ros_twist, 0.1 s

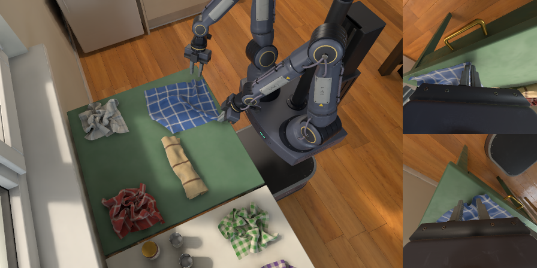R 317 -323 843, 24 19 -95, -64 77 -1, 30. L 324 -62 823, 39 -27 -88, 57 82 0, 3. Base. Camera 651 490 1867, -19 -44 -88, -90 44 -3

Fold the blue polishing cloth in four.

right_twist: {linear: {x: 0.012, y: 0.006, z: 0.004}, angular: {x: 0.12, y: -0.13, z: -0.09}}
right_gripper: {position: 0.030}
left_twist: {linear: {x: 0.000, y: 0.000, z: 0.000}, angular: {x: 0.00, y: 0.00, z: 0.00}}
left_gripper: {position: 0.005}
cmd_vel: {linear: {x: 0.000, y: 0.000}, angular: {z: 0.00}}
